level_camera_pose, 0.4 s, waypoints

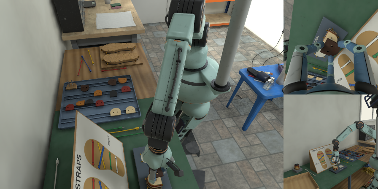R 52 677 319, 0 100 -2, -98 0 -21, 42, tips 0 -28 146, 26 15 146, -25 15 146. Base. Camera 797, 0 69 73, 100 0 0
R513669330500600498402500479042t500500500i500500500m500500500 B500500500

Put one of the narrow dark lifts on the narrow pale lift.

R513672330502600498402501481027t500520492i476486488m523486488
